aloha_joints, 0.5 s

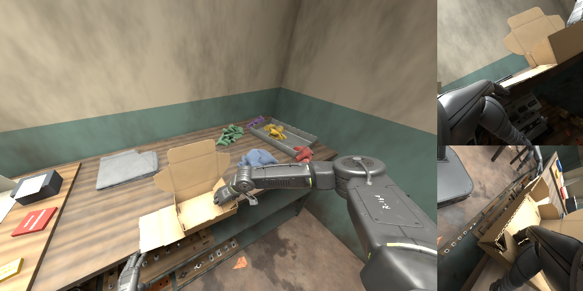R joints 79 46 -106 104 70 -43 -37, 500 -146 830, 37 -28 -89, -4 95 -31, 80, tips 13 -7 103, 17 83 105, 4 89 105, -11 90 102, -24 88 86. L joints -34 39 -26 121 -71 -33 111, 346 189 772, 58 -22 -79, -82 -15 -55, 81, tips 13 11 103, 18 -89 104, 3 -90 105, -10 -90 102, -24 -88 86. Torso joints 727. Base. Head -13 36. Camera 135 -18 1413, 79 -18 -59, -22 -97 0
[-0.592, 0.672, -0.450, 2.108, -1.235, -0.581, 1.938, 1.00, 0.013, 0.011, 0.103, 0.018, -0.089, 0.104, 0.003, -0.090, 0.105, -0.010, -0.090, 0.102, -0.024, -0.088, 0.086, 1.380, 0.801, -1.858, 1.811, 1.216, -0.743, -0.642, 1.00, 0.013, -0.007, 0.103, 0.017, 0.083, 0.105, 0.004, 0.089, 0.105, -0.011, 0.090, 0.102, -0.024, 0.088, 0.086, 0.727, 0.000, 0.000, 0.000, -0.225, 0.629]

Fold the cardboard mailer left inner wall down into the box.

[-0.479, 0.890, -0.476, 2.256, -1.072, -0.493, 1.728, 1.00, 0.013, 0.011, 0.104, 0.018, -0.090, 0.104, 0.003, -0.090, 0.105, -0.010, -0.090, 0.102, -0.024, -0.088, 0.086, 1.368, 0.796, -1.866, 1.801, 1.192, -0.737, -0.632, 0.97, 0.015, -0.007, 0.103, 0.020, 0.078, 0.107, 0.004, 0.089, 0.105, -0.011, 0.089, 0.102, -0.024, 0.088, 0.086, 0.726, 0.000, 0.000, 0.000, -0.225, 0.629]
